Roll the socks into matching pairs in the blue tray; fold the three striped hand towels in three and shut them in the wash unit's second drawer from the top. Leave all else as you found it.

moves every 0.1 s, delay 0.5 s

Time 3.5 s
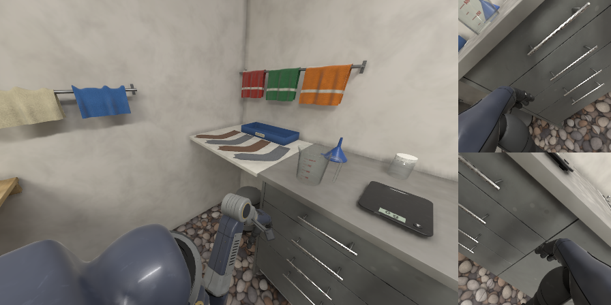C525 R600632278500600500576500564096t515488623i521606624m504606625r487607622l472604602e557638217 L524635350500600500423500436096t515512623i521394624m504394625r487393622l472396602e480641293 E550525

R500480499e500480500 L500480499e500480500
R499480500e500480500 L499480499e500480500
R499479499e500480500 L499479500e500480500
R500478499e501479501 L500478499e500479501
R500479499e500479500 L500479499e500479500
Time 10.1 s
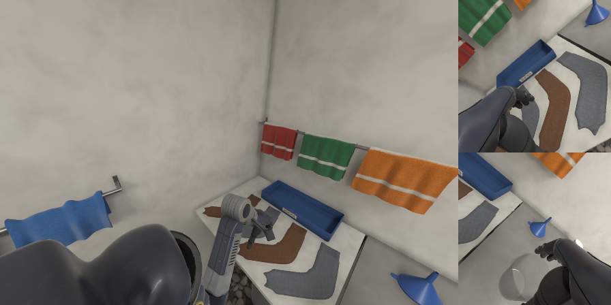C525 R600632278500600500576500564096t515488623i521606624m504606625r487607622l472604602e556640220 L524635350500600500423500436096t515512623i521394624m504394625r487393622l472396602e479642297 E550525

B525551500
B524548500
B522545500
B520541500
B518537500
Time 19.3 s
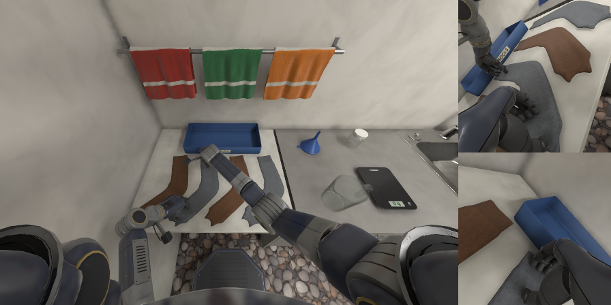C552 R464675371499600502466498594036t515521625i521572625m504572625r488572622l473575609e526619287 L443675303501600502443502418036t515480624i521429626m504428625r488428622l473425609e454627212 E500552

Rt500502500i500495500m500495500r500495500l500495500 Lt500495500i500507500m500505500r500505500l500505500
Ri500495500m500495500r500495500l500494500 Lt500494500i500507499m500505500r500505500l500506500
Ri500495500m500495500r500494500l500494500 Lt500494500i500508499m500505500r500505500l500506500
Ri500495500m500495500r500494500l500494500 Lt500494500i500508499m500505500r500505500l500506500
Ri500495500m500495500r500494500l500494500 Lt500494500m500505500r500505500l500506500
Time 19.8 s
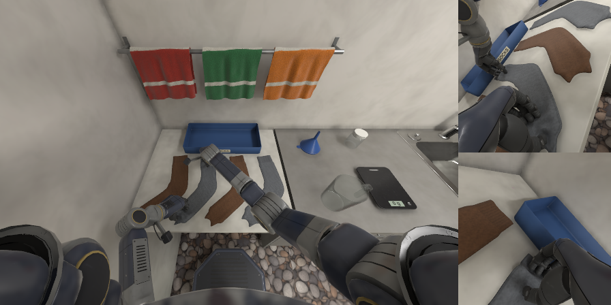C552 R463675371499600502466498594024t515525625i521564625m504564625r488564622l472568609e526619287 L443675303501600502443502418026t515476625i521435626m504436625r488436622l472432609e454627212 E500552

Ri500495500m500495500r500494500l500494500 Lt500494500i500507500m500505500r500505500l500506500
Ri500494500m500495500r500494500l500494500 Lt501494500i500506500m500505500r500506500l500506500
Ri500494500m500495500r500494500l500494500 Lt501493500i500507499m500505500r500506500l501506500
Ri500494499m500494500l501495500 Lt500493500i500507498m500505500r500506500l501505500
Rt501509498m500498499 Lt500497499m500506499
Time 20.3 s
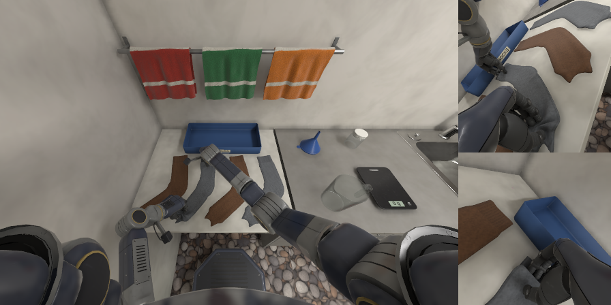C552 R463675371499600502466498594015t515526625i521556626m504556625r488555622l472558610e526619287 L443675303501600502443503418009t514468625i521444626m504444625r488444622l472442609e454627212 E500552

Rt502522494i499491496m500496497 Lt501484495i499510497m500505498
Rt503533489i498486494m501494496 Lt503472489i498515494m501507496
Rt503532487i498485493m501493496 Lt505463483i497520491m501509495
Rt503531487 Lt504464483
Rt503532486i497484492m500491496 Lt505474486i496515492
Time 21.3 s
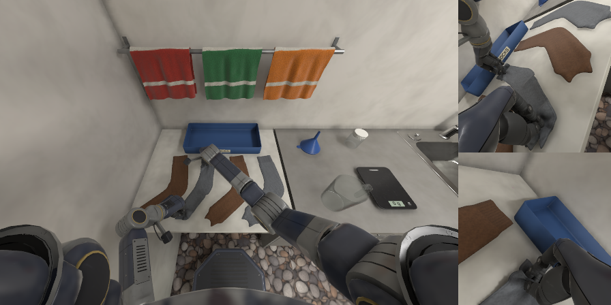C552 R463675371499600502466498594000t516532624i521547625m505549625r488547622l473549610e526619287 L443675303501600502443503418000t513454623i521454624m504451625r488453622l473451610e454627212 E500552

Lm501510495
hold
Rm500490495
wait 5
R501500498 L501501499
R501498498 L501498500
R502493498 L502494501
R502489497 L503490502
R501485496 L505486502
R502483495 L505483502
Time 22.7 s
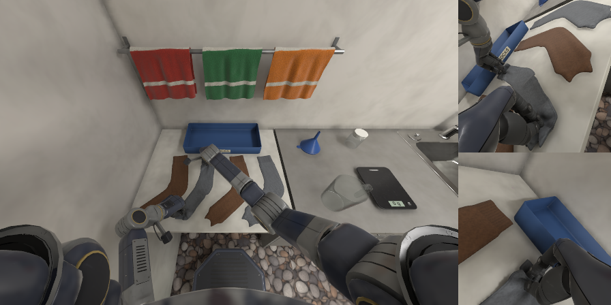C552 R463675371499600502466497594000t516532624i520547625m506547626r488547622l473549610e526619287 L443675303501600503443503418000t513453622i521453624m505450626r488453622l473451610e454627212 E500552

R502482496 L506482502i498516492
R503481497 L507481502
R506479497 L510479503t504495499i499503499m499504497r500496500l500498500
R511477496 L513477503t503499500i499500500m499503498l500496500
R517475496 L518476502
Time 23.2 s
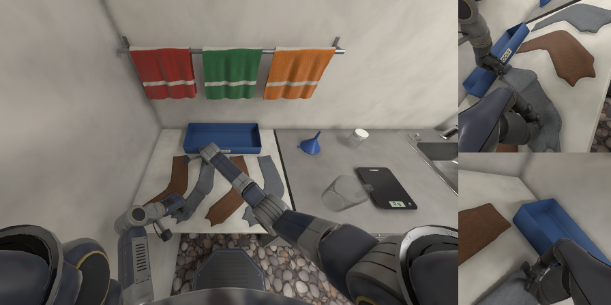C552 R464670369499600502466498594000t516533624i520547625m506548626r488547622l473549610e527621285 L444670304501600502443502418000t512452622i521454624m505449627r488453622l473451610e453628213 E500552

R520474496 L521475501t504491497i499505498m500505497
R521475496 L521475501t503495497i500504498m500503497
R521477496500500500500 L520476501t503500499i501501499m500502498
R518481497 L517481500t502504500i501499500m500501499
R513486498 L513486500t502503501
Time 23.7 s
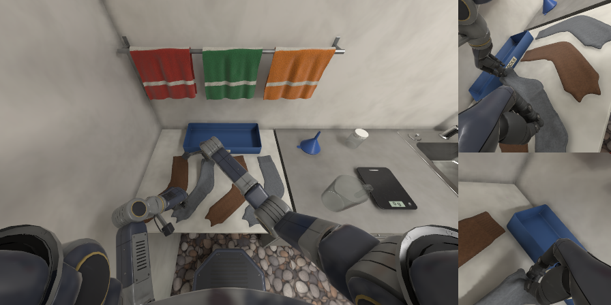C552 R467660368499600502466497594000t516533624i520547625m506548626r488547622l473549610e529622284 L448660306501600502443502418000t512454623i521452625m504449627r488451622l473449609e452629214 E500552

R507492499 L507493500i501499501
hold
Lt501502500
hold
hold
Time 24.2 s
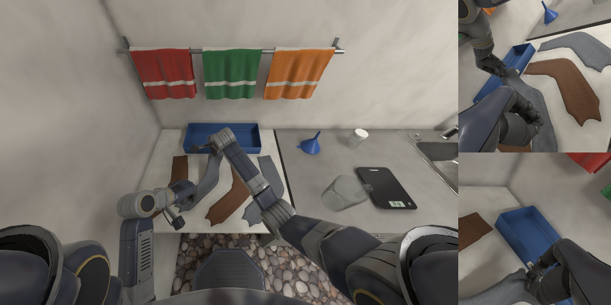C552 R477647366499600503466497594000t516533624i520547625m506548626r488547622l473549610e533624283 L459647307501600502443502418000t512454622i522451625m503448626r488449622l473447610e448631218 E500552

hold
L499501501500501500500t501504501i500497500m500498500r500497500l499498500
L496503503t500515502i501486503m499491501r500489501l498490501
L494505505500502500500t500527502i501476502m499474503r500478501l499480501
L492507507501503500500t501526501i500475501m500473501r500477500l501481500
L491508508501503500500i499482498m501483499l501486499
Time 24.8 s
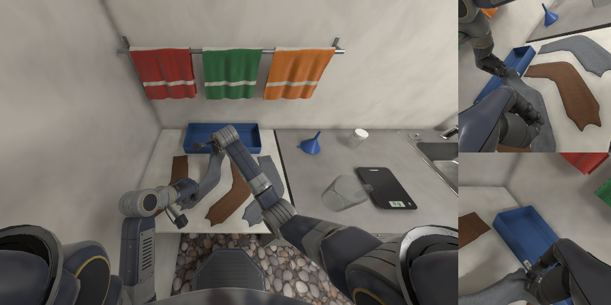C552 R479645366499600502466497594000t516533624i520547625m506548626r488547622l473549610e534624283 L460646307501600502443502418000t513455621i523450626m503449626r488449622l473447610e447631219 E500552

L491509507500503500500t501507500r500492499l501491499
L492510507500503500500i499496498l500494499
L493510507500503500500i499499499m500500499
L493511506500503500500
L494511506500503500500t501499501i499501500m501501499
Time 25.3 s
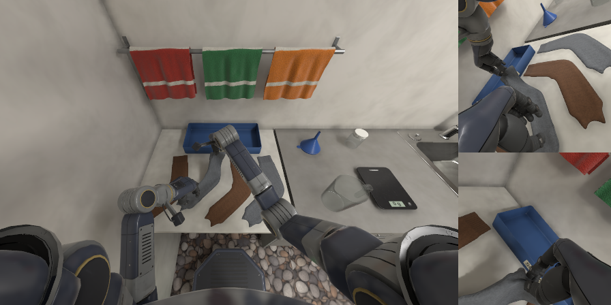C552 R479645366499600502466497594000t516533624i520547625m506548626r488547622l473549610e534624283 L458648310501600502440503420036t513479624i523430628m502426628r487429623l471429611e447632222 E500552

L494512505500503500500
L495512504500503500500
L496513504
L496514505501502500500
L496514504501502500500
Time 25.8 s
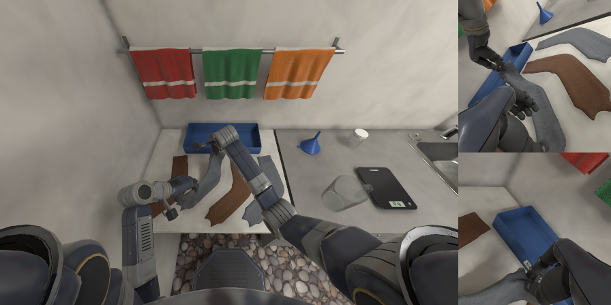C552 R479645366499600503466497594000t516533624i520547625m506548626r488547622l473549610e534624283 L453654314502600502435503424050t514486624i522421626m503421626r487422622l472420609e447634227 E500552

L496514503500502500500
L497515502500502501500
L498515502
L500514500500501500500
L500513499
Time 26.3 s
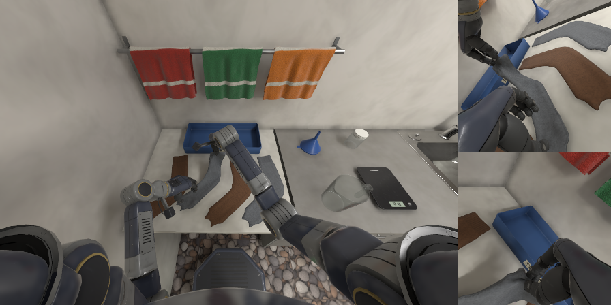C552 R479645366499600502466497594000t516533624i520547625m506548626r488547622l473549610e534624283 L450661317502600502432503427048t515485625i521422626m504422625r487421622l472420609e447634229 E500552

L500512499
L501511499
L501509499
L501506499
L501503499
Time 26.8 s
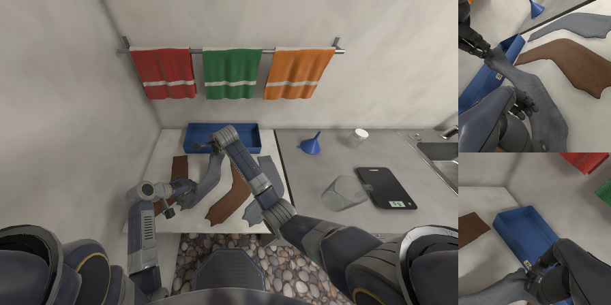C552 R479645366499600502466497594000t516533624i520547625m506548626r488547622l473549610e534624283 L448669319502600502430502429048t515485625i521422626m504422625r487421622l472420609e447634230 E500552

hold
L500503499
hold
hold
Lt500499500
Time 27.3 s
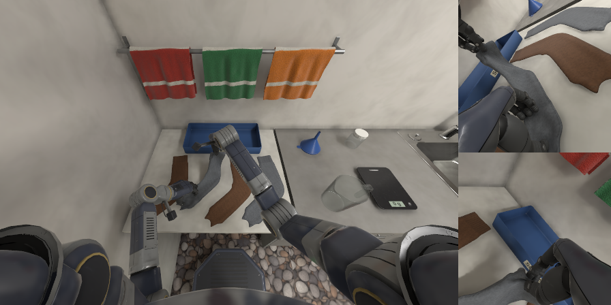C552 R479645366499600503466497594000t516533624i520547625m506548626r488547622l473549610e534624283 L448675319502600502430503429049t515485625i521422626m504422625r487421622l472420609e447634229 E500552

R500500499 Lt500496500i500505500m500504500r500505500l501505500
R500502498 Lt500495500m500505500l501506500
R499504496 Li500505500r500505500
R498505495 Lt500495500i500506500m500505500r500506500l500505500
R499505495 Lt500495500i500506500m500505500r500506500l500505500
R499505496 Lt500495500i500506500r500506500l500505500
R499505496 Lt500494500i500506500m500505500r500506500l500505500
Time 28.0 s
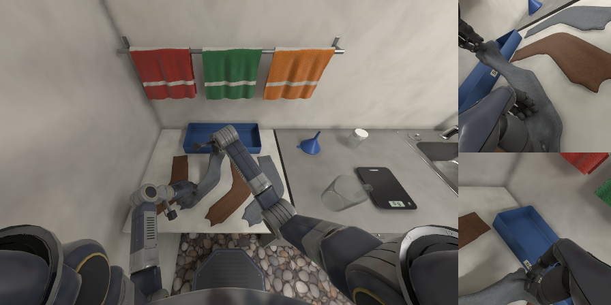C552 R479646366499600503466497594000t516533624i520547625m506548626r488547622l473549610e533624284 L448675319501600502430502429046t515485625i521424626m504424625r487424622l472422609e447634229 E500552

R499505496 Lt500494500i500506500r500506500l500505500
R499505495 Lt500493499i500506499m500505500r500506500l500505500
R499506495 Lt500492499i500506499m500505500r500506500l500505500
R499506496 Li500506500r500506500l500505500
R499505496 Lt501494500m500505500r500506500l500505500
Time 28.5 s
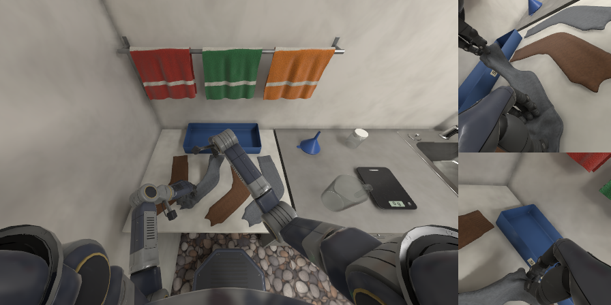C552 R478648364499600502466497594000t516533624i520547625m506548626r488547622l473549610e534625282 L448675319501600502430502429036t515483625i521433626m504431625r487433622l473430609e447634230 E500552

R499504495 Lt501495500i500505500m500504500r500506499l500505500
L501502498t501495500i500506500m500505500r500506499l500505500
Lt500494500i500506500m500505500r500506500l500505500
R500500499 Lt500494500i500506499m500505500r500505500l500505500
Lt500494500i500507498m500505500r500504500l500505500
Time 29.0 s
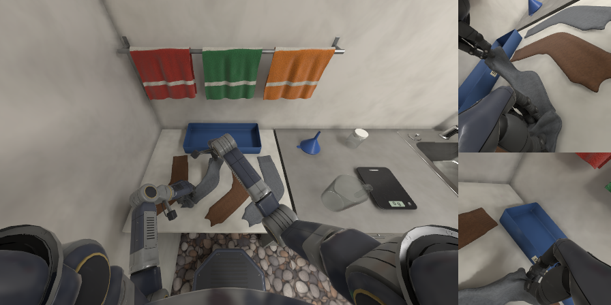C552 R477652362499600503466497594000t516533624i520547625m506548626r488547622l473549610e534626280 L448675319501600502430502429021t514476624i521441626m504438625r487442622l472438609e447634229 E500552

Lt500494500m500505500l500505500
Lt501493500m500505500
Lt501498500m500505500
Lt501490498m500502499l501501500
Lt502478493i499509497m500504498
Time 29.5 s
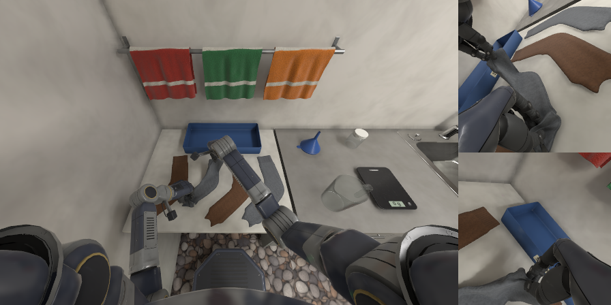C552 R477653361499600503466497594000t516533624i520547625m506548626r488547622l473549610e535627279 L448675319502600502430503429007t514470625i521449626m504446625r487451622l472446609e447634229 E500552

Lt504467487i498515494m500507496
R501499500 L501500498t504466484i497518491m500508495
R501497501 L501494498t505466484i498518491m501509495
R500496503 L501486497t505466484i498519491
R500494503 L502477496500499500500
R501493503 L504473495500498500500
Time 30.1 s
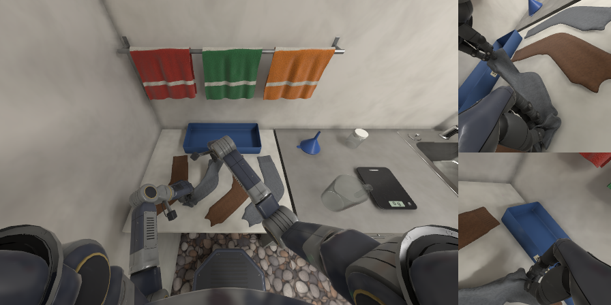C552 R477653361499600502466497594000t516533624i520547625m506548626r488547622l473549610e535627279 L448675319502600502430502429001t514466625i522450626m504450625r487453622l472451609e447634229 E500552

R502492504 L507473495
R502493504 L508474495500499500500
R502494504 L509475495500499500500
R502494503 L511477495500498500500
R502494502 L511480495
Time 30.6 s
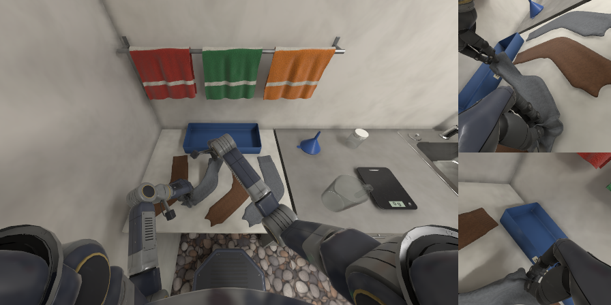C552 R477652362499600502466497594000t516533624i520547625m506548626r488547622l473549610e534626279 L449669318502600502430502428000t514464625i522450626m505451625r487453622l473451609e447634229 E500552

R504494501 L513483493500499500500
R506495500 L516485493500499500500
R512495500 L521487493500498500500
R521495500 L528488493
R529495500 L534489493500499500500
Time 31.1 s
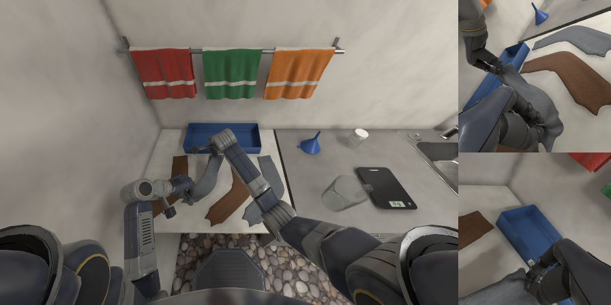C552 R477648365499600502466497594000t516533624i520547625m506548626r488547622l473549610e533624282 L453655316502600502433503426000t515464625i522450626m505451625r487453622l473451609e446634229 E500552

R534496500 L537490493500499500500
R536497499 L538492493500499500500
R535498499 L537496493
R533499499 L536498494501499499500
R532499499500501500500 L535500495
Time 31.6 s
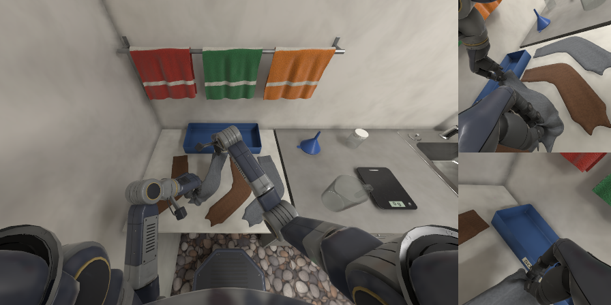C552 R483645366499600502466497594000t516533624i520547625m506548626r488547622l473549610e535625282 L463647313502600502434503425000t514464625i522450626m505451625r487453622l473451609e445634227 E500552

R531500498 L534500495500500500500
R531500498500502499500 L534500495
R532501498 L534500495
R533501498500501500500 L534500495
R533501497500501500500 L534501495
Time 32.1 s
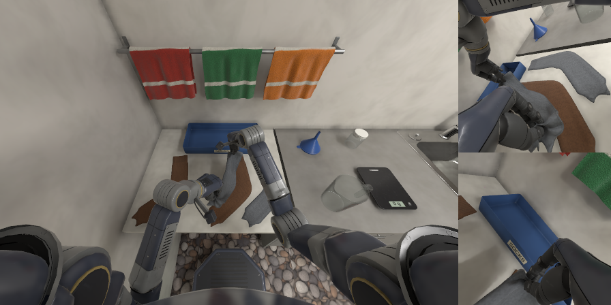C552 R501644366499600503466497594000t516533624i520547625m506548626r488547622l473549610e542628278 L483644310502600502436503423000t514464625i522450626m505451625r487453622l473451609e440634229 E500552

R533502497500501500500 L534502496
R534502497500501500500 L534502496
R534503496500502500500 L534503496
R534503496 L534503496e509497530
R535504496 L534504497e511495531
